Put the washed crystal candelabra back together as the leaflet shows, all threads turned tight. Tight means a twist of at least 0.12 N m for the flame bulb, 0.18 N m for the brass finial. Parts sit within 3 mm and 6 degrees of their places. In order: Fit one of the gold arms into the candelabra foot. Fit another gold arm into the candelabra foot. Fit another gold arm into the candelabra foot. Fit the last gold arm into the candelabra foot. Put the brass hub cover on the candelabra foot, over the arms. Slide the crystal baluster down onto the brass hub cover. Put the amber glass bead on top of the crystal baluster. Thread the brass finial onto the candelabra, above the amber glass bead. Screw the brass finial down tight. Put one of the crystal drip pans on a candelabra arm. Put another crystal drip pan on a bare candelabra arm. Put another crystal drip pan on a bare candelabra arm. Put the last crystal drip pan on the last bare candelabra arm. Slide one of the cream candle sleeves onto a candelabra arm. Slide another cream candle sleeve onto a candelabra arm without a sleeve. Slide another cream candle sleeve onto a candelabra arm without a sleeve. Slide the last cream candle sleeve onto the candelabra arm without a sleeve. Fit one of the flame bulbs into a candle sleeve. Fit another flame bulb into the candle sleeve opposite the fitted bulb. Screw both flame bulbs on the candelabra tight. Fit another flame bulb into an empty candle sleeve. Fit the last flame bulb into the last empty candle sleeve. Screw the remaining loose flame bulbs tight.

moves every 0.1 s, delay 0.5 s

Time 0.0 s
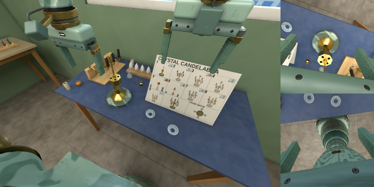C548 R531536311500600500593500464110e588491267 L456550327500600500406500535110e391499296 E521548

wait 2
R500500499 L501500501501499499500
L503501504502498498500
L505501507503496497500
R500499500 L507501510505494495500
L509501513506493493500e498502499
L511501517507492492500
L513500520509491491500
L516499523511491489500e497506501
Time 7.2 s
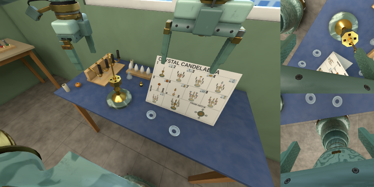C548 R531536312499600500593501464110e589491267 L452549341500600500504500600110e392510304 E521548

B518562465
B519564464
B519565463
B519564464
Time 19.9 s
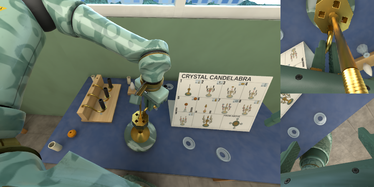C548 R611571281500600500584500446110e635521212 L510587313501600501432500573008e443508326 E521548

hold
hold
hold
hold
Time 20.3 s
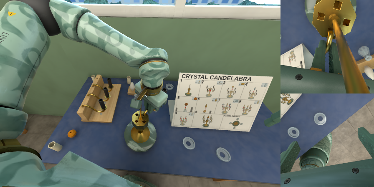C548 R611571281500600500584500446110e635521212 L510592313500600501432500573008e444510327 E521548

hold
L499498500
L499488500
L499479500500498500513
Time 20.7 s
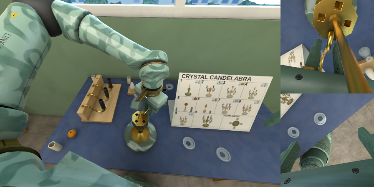C548 R611571281500600500584500446110e635521212 L510593313500600501432500573022e445511328 E521548

L498479503500489500500
L495484507500478500500
L493491510500467500500
L492497512500459500500
L491500513499456500500
L491501514500455500500
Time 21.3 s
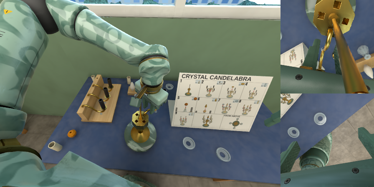C548 R611571281500600500584500446110e635521212 L510588313500600501431500573036e443508327 E521548

L491501513500456500500
L491501512500457500500
L491500513500457500500
L491500514500456500500
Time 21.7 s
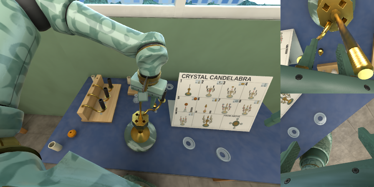C548 R611571281500600500584500446110e635521212 L507584317500600501407500537035e439507326 E521548

L491500513500456500500
L491501512500456500500
L491501513500456500500
L490500513500456500500
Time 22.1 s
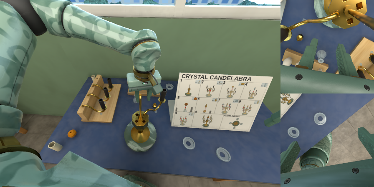C548 R611571281500600500584500446110e635521212 L503584323500600500404500473035e434510327 E521548

L491500513501456501500
L491500513500456501500
L491500513500456500500e494503499
L491501513501456500500e492503499
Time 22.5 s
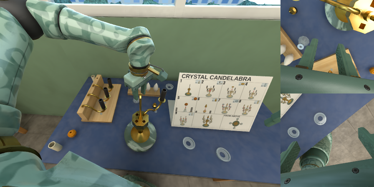C548 R611571281500600500584500446110e635521212 L500585328500600500439500421035e430513327 E521548

L491500513501456500500e492504499
L491500513500456500500e493504499
L491500513500456500500
L491501513500456500500
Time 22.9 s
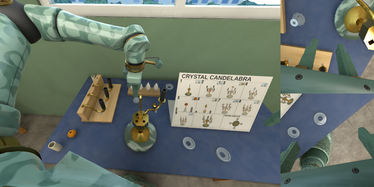C548 R611571281500600500584500446110e635521212 L496585334499600500499500400035e426515327 E521548

L492501513500456500500
L491501513500455500500
L491501512500455500500
L492502511500456500500
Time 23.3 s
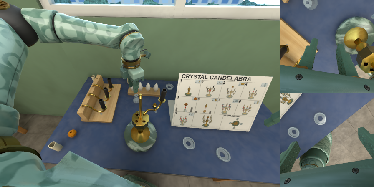C548 R611571281500600500584500446110e635521212 L492585340500600500559500419035e423517326 E521548

L493504510500457500500
L494505509500456500500
L495507508500456500500
L496508507500456501500
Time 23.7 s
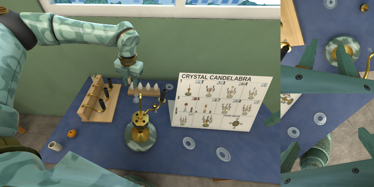C548 R611571281500600500584500446110e635521212 L488586345500600500596500471035e420519326 E521548

L496509505500456501500
L497510505500456500500
L497511503500456500500
L498512502500458500500
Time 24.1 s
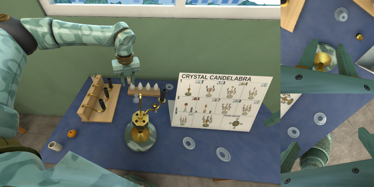C548 R611571281500600500584500446110e635521212 L485588350501600500594500534035e418523326 E521548

L499511501500465500500e501507501
L500508500500475500500
L500504500500487500500
hold
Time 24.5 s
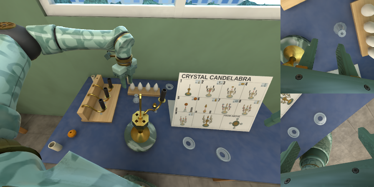C548 R611571281500600500584500446110e635521212 L484592353500600500554500584035e417527326 E521548

hold
L500499499500500500500
hold
hold
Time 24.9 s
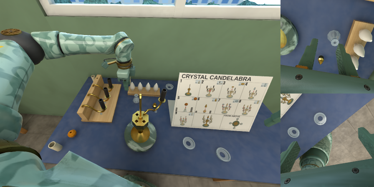C548 R611571281500600500584500446110e635521212 L483596353500600500507500600035e417531326 E521548

hold
B492504500
B480510499
R497497497500500500500 B467516498
B459520498
B457521499
B462519499
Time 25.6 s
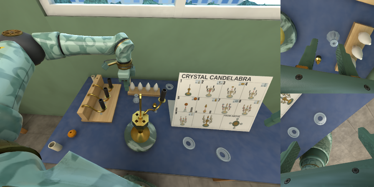C548 R611571281500600500584500446110e635521212 L483596353500600500503500600035e417531326 E521548

B470515499
B483508499
hold
hold
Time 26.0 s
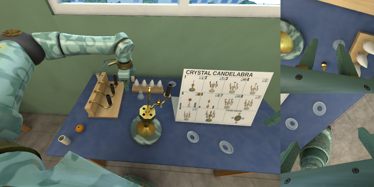C548 R611571281500600500584500446110e635521213 L483596353500600500503500600035e417531327 E521548

hold
L498499499
hold
hold
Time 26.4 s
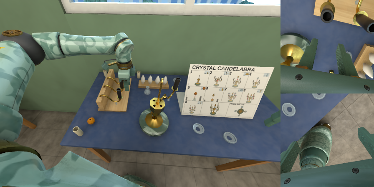C548 R611571281500600500584500446110e636521213 L484596353500600500503500600035e418531327 E521548

hold
hold
hold
L497492502
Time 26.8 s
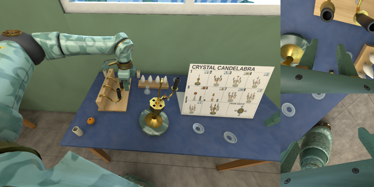C548 R611571281500600500584500446110e635521213 L483596353500600500503500600035e417531327 E521548

L494485507
L484486518
L475494529500500501500
L468499536
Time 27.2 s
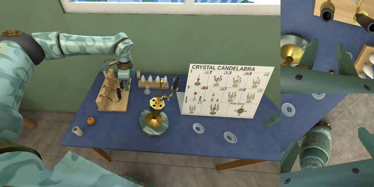C548 R611571281500600500584500446110e635521212 L483596353500600500503500600035e417531326 E521548

L467501537
L467502537
L468502537501500501500
L468502538
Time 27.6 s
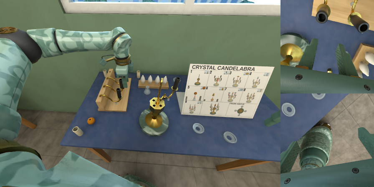C548 R611571281500600500584500446110e635521213 L480592357500600500503500600035e416529326 E521548

L468504537
L471513533501500501500
L476521528
L485523517
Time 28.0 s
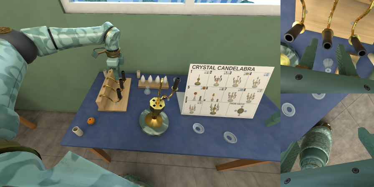C548 R611571281500600500584500446110e635521212 L466593372499600499503501600035e414529325 E521548

L494519507501500501500
L499512502
L500507500
L500502500
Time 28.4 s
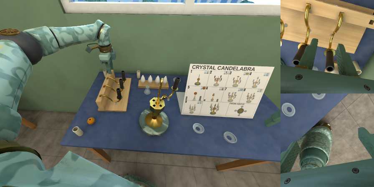C548 R611571281500600500584500446110e635521212 L453595387498600499503501600035e417531326 E521548

hold
hold
L500509499500501501500
L499519499
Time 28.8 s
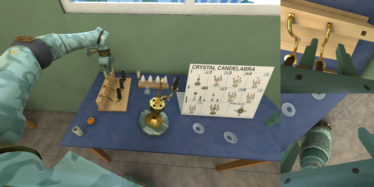C548 R611571281500600500584500446110e635521212 L449603392497600500503500600035e420535328 E521548

L499524499500500501500
L500522499
L500513499
L500504499500500500465
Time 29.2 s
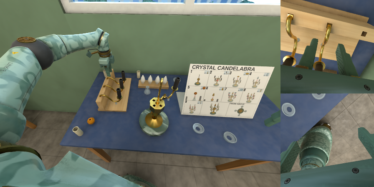C548 R611571281500600500584500446110e635521212 L449604392497600500503500600035e420536328 E521548

hold
hold
hold
hold
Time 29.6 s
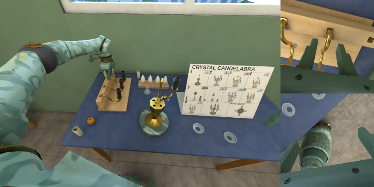C548 R611571281500600500584500446110e635521212 L449612391495600500504500600035e422540328 E521548

hold
hold
hold
L500498500
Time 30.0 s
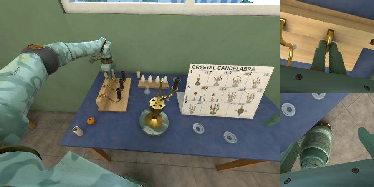C548 R611571281500600500584500446110e635521212 L449614391495600500504500600008e422541328 E521548

L500489500
L501479500500501500500
L506473498501507500500
L513473496501514500500
L526478493500526499500
L535484490500536500500
L539488489500541500500
L540488489500542499500
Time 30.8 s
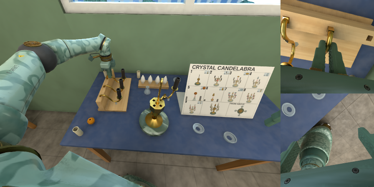C548 R611571281500600500584500446110e635521212 L449608391495600500505500600008e421539328 E521548

L540488488499541499500
L540488488500541499500
L542487488500542499500
L544487487500542499500
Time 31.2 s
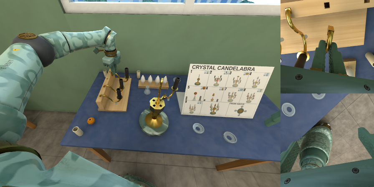C548 R611571281500600500584500446110e635521212 L461600388496600502545500589008e422534328 E521548

L544487485500541500500
L542487483500541500500
L539487481499542499500
L535487480499541499500
